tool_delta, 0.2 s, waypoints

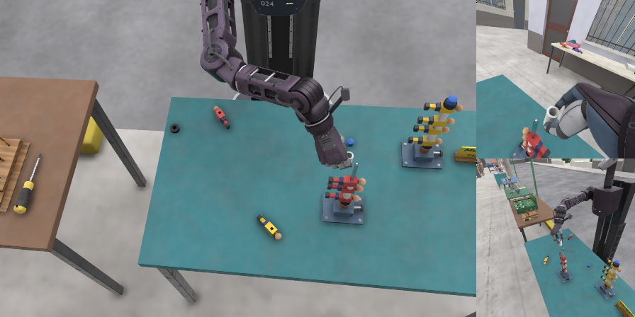R 175 1040 517, 42 90 6, 15 0 -99, 9, tips 13 23 104, 13 52 105, 6 37 58, -8 35 51, -18 34 47. Base. Camera 1394, -7 89 45, 100 8 0

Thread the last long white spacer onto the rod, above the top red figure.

R510501506501501500491t500505499i500495498m500500500r500500500l500500499 B500500500
